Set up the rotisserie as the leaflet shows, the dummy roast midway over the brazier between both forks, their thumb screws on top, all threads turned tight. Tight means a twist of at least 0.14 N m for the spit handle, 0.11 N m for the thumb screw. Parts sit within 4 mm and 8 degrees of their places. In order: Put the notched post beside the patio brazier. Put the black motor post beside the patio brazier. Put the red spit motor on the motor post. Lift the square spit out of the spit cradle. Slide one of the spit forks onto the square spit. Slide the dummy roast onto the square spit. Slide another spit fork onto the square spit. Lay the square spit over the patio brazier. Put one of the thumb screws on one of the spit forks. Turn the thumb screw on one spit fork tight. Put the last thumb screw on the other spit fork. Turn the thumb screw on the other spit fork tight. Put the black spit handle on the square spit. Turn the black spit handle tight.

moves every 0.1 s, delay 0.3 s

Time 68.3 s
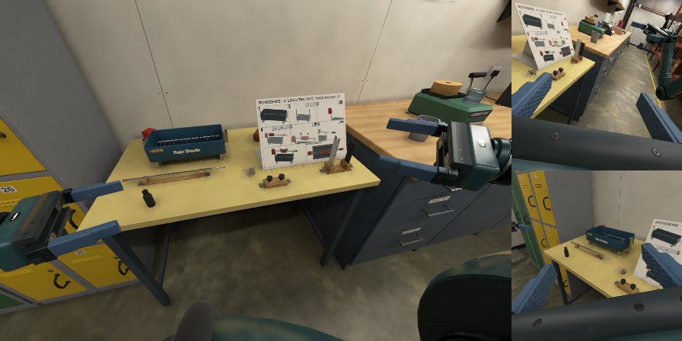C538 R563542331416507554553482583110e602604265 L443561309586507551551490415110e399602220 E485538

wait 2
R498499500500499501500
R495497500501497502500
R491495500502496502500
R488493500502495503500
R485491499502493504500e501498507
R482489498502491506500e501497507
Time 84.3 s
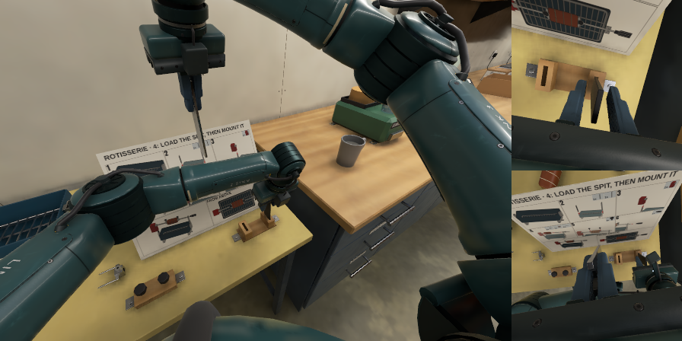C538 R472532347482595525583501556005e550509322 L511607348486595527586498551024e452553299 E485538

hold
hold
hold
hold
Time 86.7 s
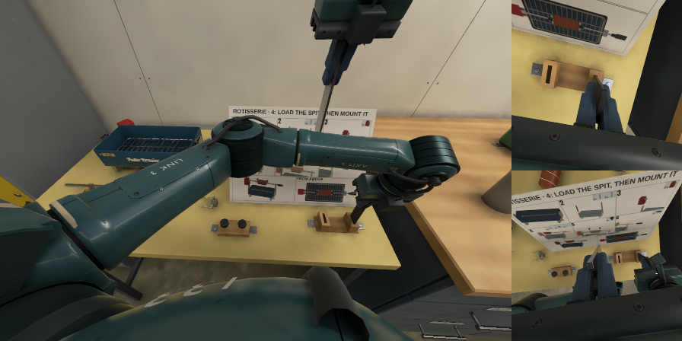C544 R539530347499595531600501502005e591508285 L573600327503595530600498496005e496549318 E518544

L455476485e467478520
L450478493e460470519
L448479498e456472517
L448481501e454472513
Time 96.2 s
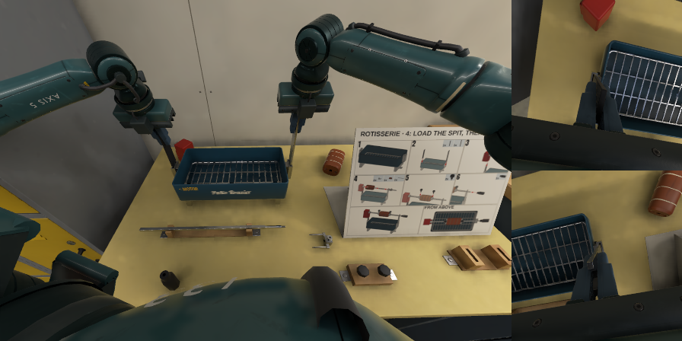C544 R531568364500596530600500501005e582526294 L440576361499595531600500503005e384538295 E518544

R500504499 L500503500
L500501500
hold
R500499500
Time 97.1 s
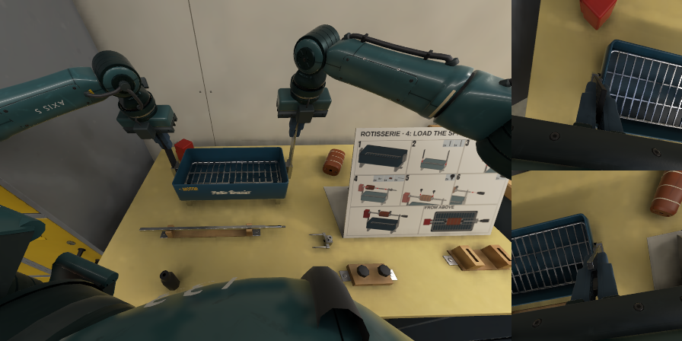C544 R531571365500596529600500501005e581528295 L439579361499595531600500503005e384539295 E518544

R500519500 L500519500
R499515499 L500516500
R499512499 L500511500
L500505500
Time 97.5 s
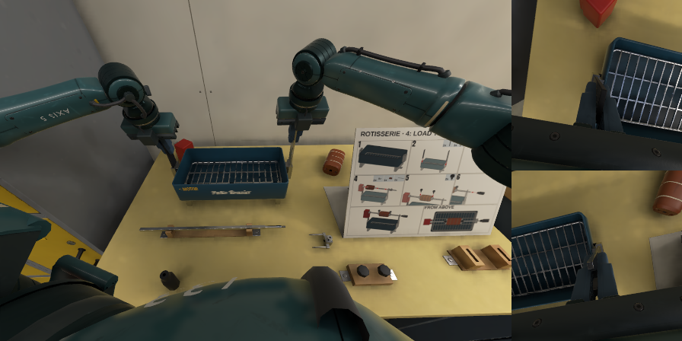C544 R531576365500596529600500501005e582531295 L439585361499595531600500504005e384540294 E518544

R500502500 L500502500
hold
hold
R499502500
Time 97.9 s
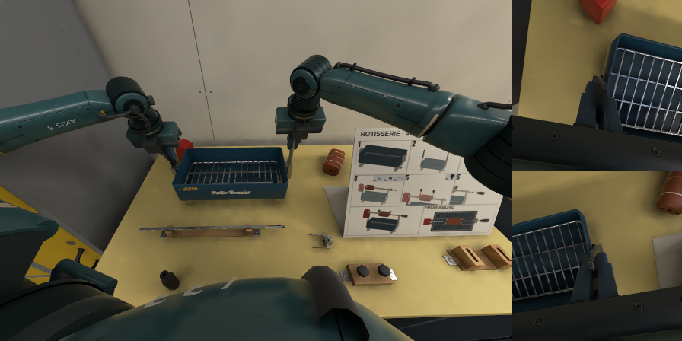C544 R531582365500596530600499501005e582534295 L439590361499595531600500503005e384540294 E518544

R499504500e501500499
Re501500499
hold
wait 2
R499505500499500501530 L500502500500500500530
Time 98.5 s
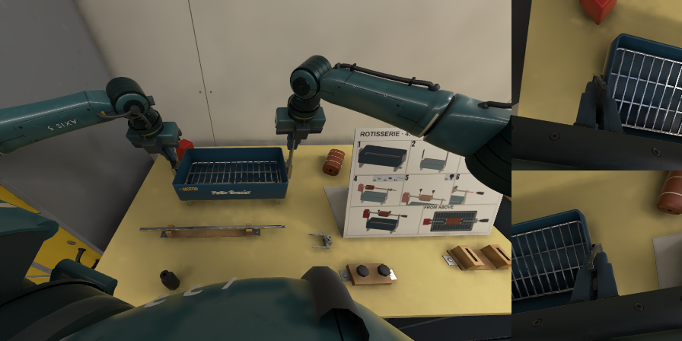C544 R531582365500595530600500501005e583533295 L439590362499595531600500503005e384541294 E518544

hold
hold
R500499500500500500500
hold
hold
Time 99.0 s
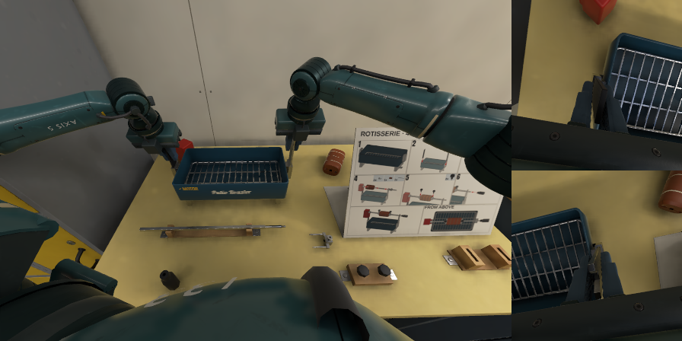C544 R531583365500596529600500501017e583534295 L439590361499595531600500503017e384541294 E518544

R501493498 L500493498
R501481494 L500481494
R501472492 L501472491
R500470491 L500470490
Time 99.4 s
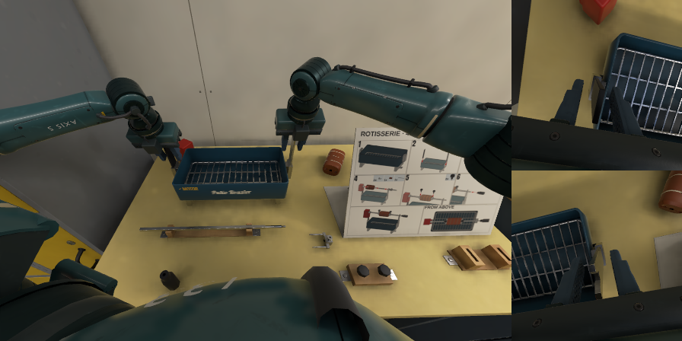C544 R531583365500596529600500501035e583534295 L439590361499595531600500503035e384540294 E518544

R503467493504496495500e504478495 L498480505498492499535
R508461496512488487500e508470491 L496496530495479497500e514496525
R516459497517483480500 L495509548493470495540
R525464493518482477500 L494514552493467496540
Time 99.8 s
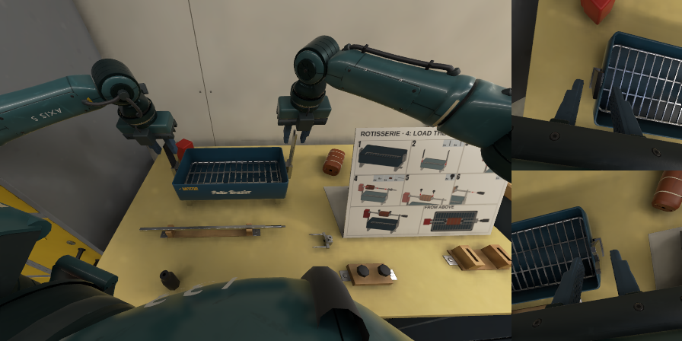C544 R531572362499596529600500501035e584529294 L440580358499595532600500503035e383539293 E518544

R523474492513486482500 L494518551494467497540
R512488496506494491500 L494520550495466498540
L494527546495466499532
L494535540496467500500
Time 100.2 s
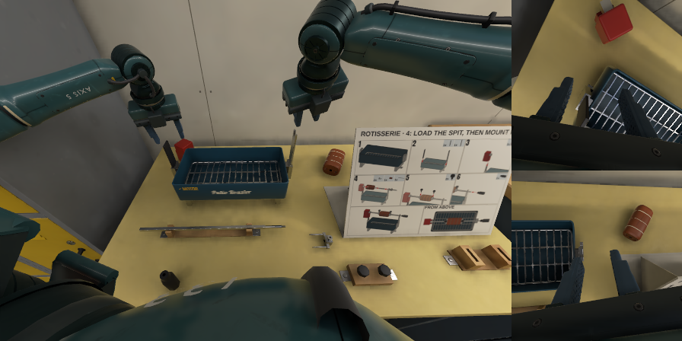C544 R537555359514585551594472520035e590517289 L437581375495598521591496541064e392538306 E518544

R500500500 L496530527497474501500
L498515512499487501500
hold
hold
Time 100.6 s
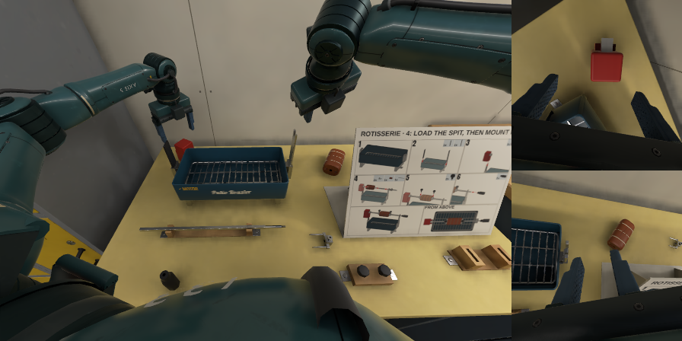C544 R540552358518580557590463523035e593514287 L435590392491599510564498576096e409541321 E518544

L500501500
hold
hold
L500501500
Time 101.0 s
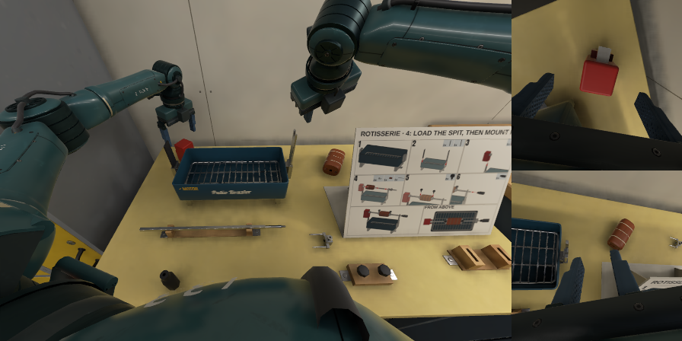C544 R540552358518580556590464523035e593514287 L434596397489599506550500587105e414543323 E518544

hold
hold
hold
L500514502501499501471
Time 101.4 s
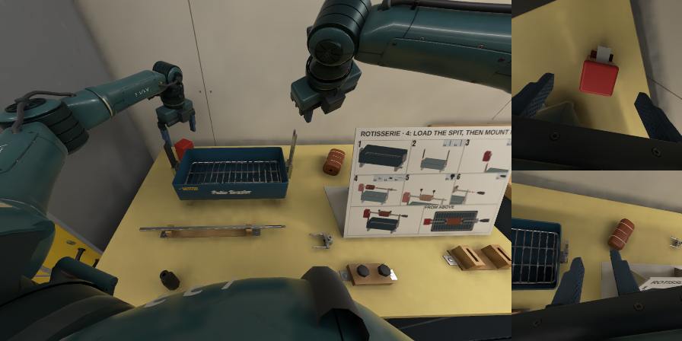C544 R540552358518581556590464523035e593514287 L434596397489599507550500587105e413543323 E518544

L499528503501498501465
L498529503
L497521502500499500474
L498516501
L498517501500500500490
